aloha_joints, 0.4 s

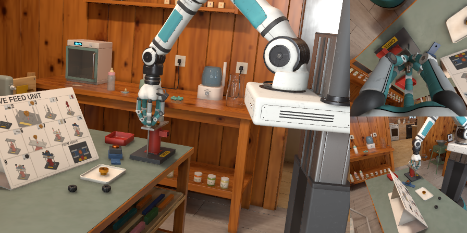R joints 30 39 106 0 35 -15, 506 -259 162, 0 0 -100, 96 -27 0, 14, tips 0 -14 146, 13 -5 146, 8 13 147, -8 13 146, -14 -5 146. Torso joints 810. Camera 313 1421 565, 6 -97 -22, -99 -7 8
[0.528, 0.687, 1.853, 0.001, 0.604, -0.257, 0.09, 0.000, -0.014, 0.146, 0.013, -0.005, 0.146, 0.008, 0.013, 0.147, -0.008, 0.013, 0.146, -0.014, -0.005, 0.146, 0.810]

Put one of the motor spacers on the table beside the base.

[0.528, 0.656, 1.858, 0.001, 0.630, -0.257, 0.00, 0.000, 0.002, 0.137, -0.007, 0.003, 0.133, -0.004, -0.007, 0.132, 0.004, -0.006, 0.132, 0.008, 0.002, 0.131, 0.810]
